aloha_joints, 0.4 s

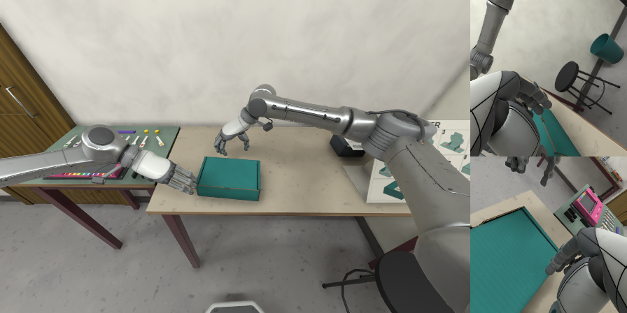R joints 74 43 -64 100 94 -62 -30, 641 -20 979, 12 -6 -99, -11 99 -8, 76, tips 10 1 134, 18 85 136, 6 100 136, -11 102 131. L joints 55 77 -70 113 -43 46 76, 476 162 984, 22 -35 -91, 45 86 -23, 83, tips 11 -1 134, 25 -100 135, 7 -101 135, -12 -101 131. Torso joints 720. Base. Camera 139 -2 1423, 73 -3 -69, -5 -100 0
[0.966, 1.343, -1.226, 1.969, -0.751, 0.810, 1.326, 0.80, 0.011, -0.001, 0.134, 0.025, -0.100, 0.135, 0.007, -0.101, 0.135, -0.012, -0.101, 0.131, 1.295, 0.749, -1.124, 1.746, 1.649, -1.087, -0.527, 0.73, 0.010, 0.001, 0.134, 0.018, 0.085, 0.136, 0.006, 0.100, 0.136, -0.011, 0.102, 0.131, 0.720, 0.000, 0.000, 0.000]

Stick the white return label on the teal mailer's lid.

[0.966, 1.338, -1.229, 1.963, -0.751, 0.813, 1.325, 0.80, 0.011, -0.002, 0.134, 0.025, -0.100, 0.135, 0.006, -0.101, 0.135, -0.012, -0.102, 0.132, 1.319, 0.784, -1.101, 1.783, 1.674, -1.121, -0.504, 0.81, 0.011, 0.002, 0.134, 0.024, 0.101, 0.135, 0.006, 0.102, 0.136, -0.011, 0.102, 0.131, 0.720, 0.000, 0.000, 0.000]
